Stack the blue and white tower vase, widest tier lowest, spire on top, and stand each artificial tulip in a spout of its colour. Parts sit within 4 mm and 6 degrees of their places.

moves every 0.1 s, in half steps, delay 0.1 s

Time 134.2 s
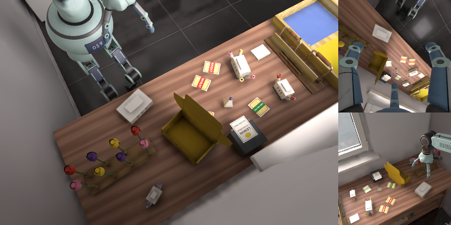C569 R465634381500600501573500569142t500418647i571541647m429541647e404562442

hold
B501501499
B503504498
B505508496
B508513494
B510517493
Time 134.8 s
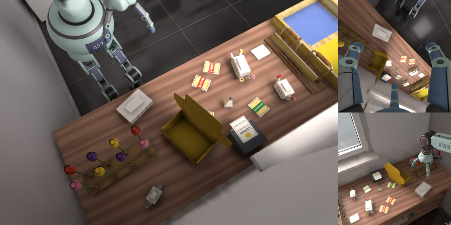C569 R466634380500600501573499568142t500418647i571541647m429541647e405562442

B513521491
B515524489
B517527487
B519529486
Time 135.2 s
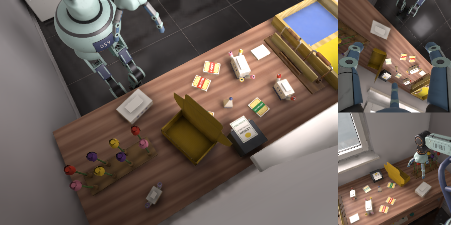C569 R474634381500600501575500566142t500418647i571541647m429541647e415562444

B521532485
B522533485
B523535484
B523537483
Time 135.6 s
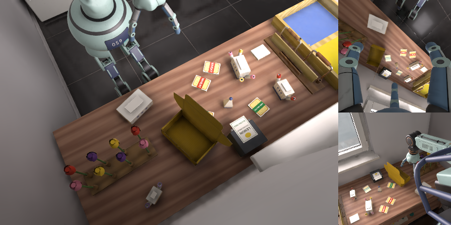C569 R489634380500600501578500562142t500418647i571541647m429541647e436562446

B523537483
B524537482
B524537483
B524537483
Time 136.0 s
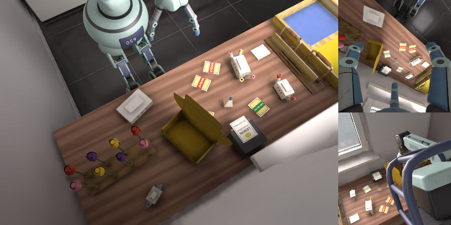C569 R504634378500600501581500558142t500418647i571541647m429541647e454562447

B523536483
B522534484
B520531486
B518528487
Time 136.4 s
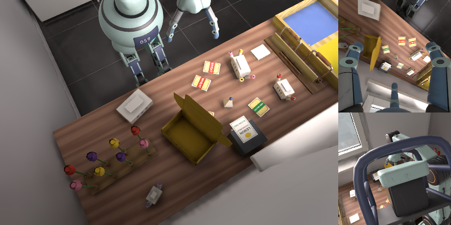C569 R519634376500600501584500554142t500418647i571541647m429541647e471562447

B517526487
B514523489
B512519491
B510515493
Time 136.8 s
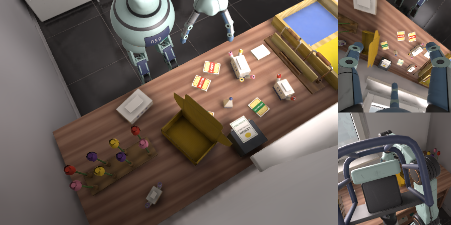C569 R529634374500600501586500551142t500418647i571541647m429541647e483562447

B507511495
B505508497
hold
hold
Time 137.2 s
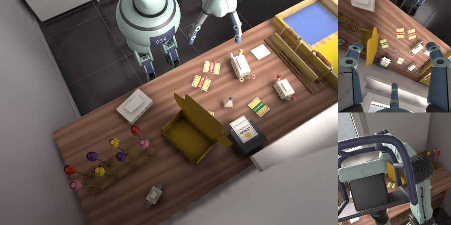C569 R532634373500600501587500550142t500418647i571541647m429541647e487562447

hold
hold
hold
R507510504t500503500i497498500m503498500
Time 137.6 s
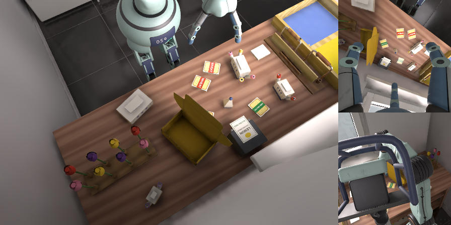C569 R532634373500600501587500550142t500418647i571541647m429541647e487562447

R514520509500502500500t500512500i490494500m510494500
R527538515500504500500i490494500m510494500
R540556521500506500500t500510499i491495499m509495499
R548570528500506500500t500507499i491495499m509495499
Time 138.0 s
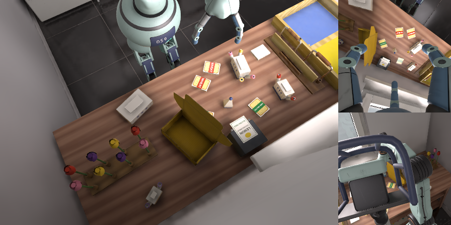C569 R536638375500600501587500549128t500428647i562536647m438536647e488562446

R553576531500508500500t500506500i490495500m510495500
R557578532500508500500t500506500i496498500m505498500
R557580532501508498500t500506500i496498500m504498500
R557580532501508498500t500501501i495497500m505497500
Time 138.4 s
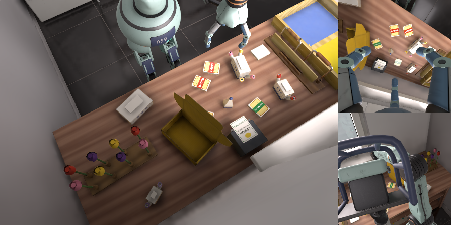C569 R547654381499600501590501544108t500436647i553531647m448531647e493563443

R555578532501508498500t500511501i479487498m521487498
R555580532501508498500t500502500i499499500m501499500
R555580532498508499500t500505499i497498500m503498500
R557580532500506500500t500498499i510506500m490506500
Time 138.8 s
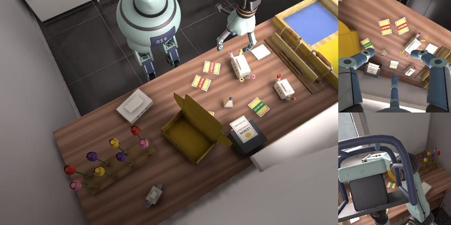C569 R559672388499600501593500538083t500444647i540523646m460523646e501567437

R557580532501506498500i506504500
R556578530501508498500
R555578532501508498500
R555580532499508497500
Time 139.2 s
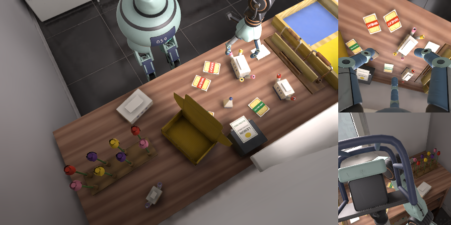C569 R571689395499600501594501533098t500442646i549529647m451528646e514573432

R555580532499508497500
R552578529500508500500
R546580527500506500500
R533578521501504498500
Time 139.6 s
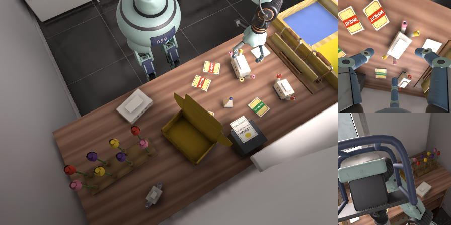C569 R583707402499600500596501527099t500442646i550529647m450529646e528583429

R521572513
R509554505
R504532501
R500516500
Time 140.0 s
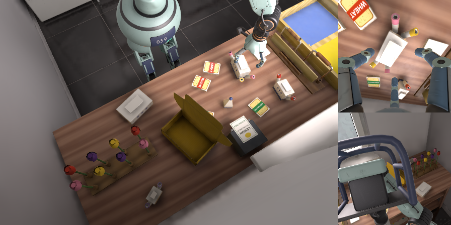C569 R588722405499600501597501525099t500442646i550529647m450529646e538592426

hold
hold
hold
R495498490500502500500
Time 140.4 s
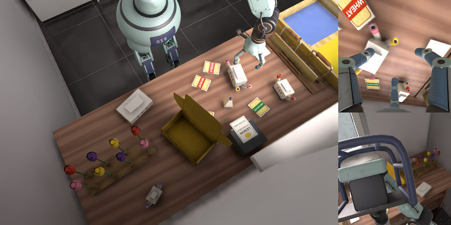C569 R588724405500600500597500525099t500442646i550529647m450529646e538593426

R487498475
R478498456500502500500
R472496443500504500500
R475496452
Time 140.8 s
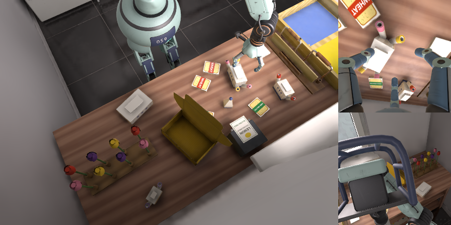C569 R585724400500600500597500524099t500442646i550529647m450529646e537593423

R483498467
R492500485
hold
hold
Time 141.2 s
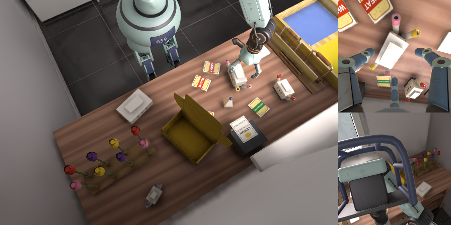C569 R582723393500600501597500523099t500442646i550529647m450529646e534593420

R500508500
R501516498
R499528497500502500500
R498538499
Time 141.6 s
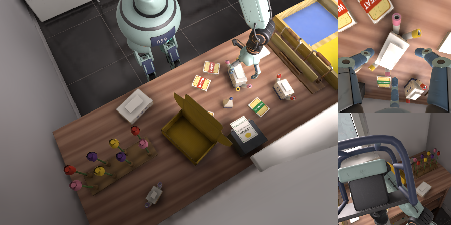C569 R582726392500600501597500522099t500442646i550529647m450529646e536595419

R500542500
R500540500
R500530500
R500520500500500500500
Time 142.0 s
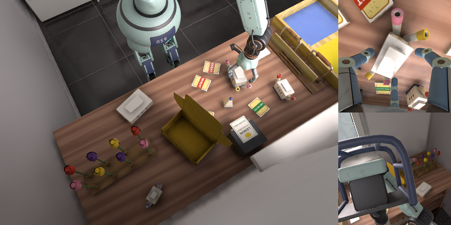C569 R581734392499600501598500522099t500442646i550529647m450529646e539600417

R499510502
R500504500
hold
hold
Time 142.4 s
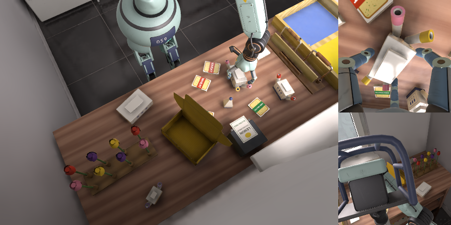C569 R581737392499600501598501522099t500442646i550529647m450529646e540601416

Rt500508500i495497500m506496500
Rt500514500i490494500m511493500
Ri490494500m511494500
Rt500511500i490494500m511494500
Rt500499500i499499500m501499500
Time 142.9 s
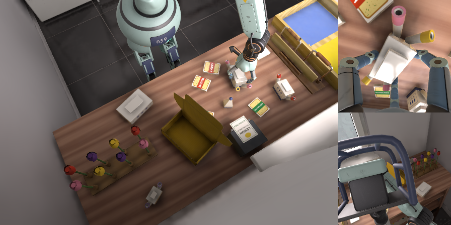C569 R581736392499600501598500522079t500453647i542524647m459524646e539601416

Rt500508499i490494499m511493499
Rt500517496i479488495m521487495
Rt500524494i472484491m528483491
Ri477485492
Rt500527493i477483492m527480490
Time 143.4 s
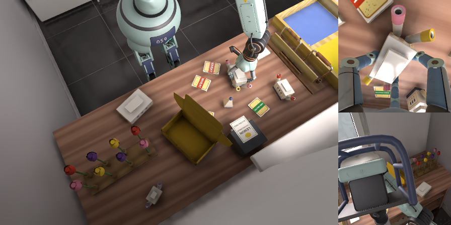C569 R581737392499600501598501522070t500455646i535522646m464523646e540601416

R500496500i478483492m525480490
R500488500m525479490
R500476500t500526493i479483492m524479490
R500456500
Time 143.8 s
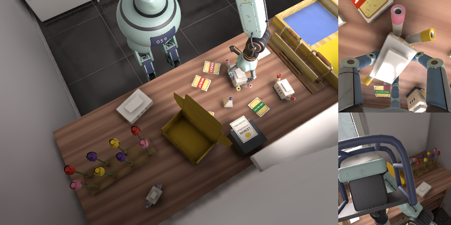C569 R581735392499600501598500522069t500455646i534522646m465523646e539601416

R500442500
R500448500i479482492m523478490
R499468502
R500484500
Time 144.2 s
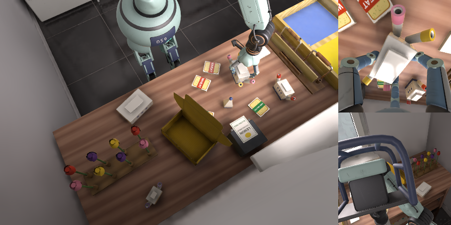C569 R581725393500600501598500522069t500455646i534521646m465522646e535594420

Ri480481492m523477490
hold
hold
R486496498500504500500i482482493
R470494497500508500500
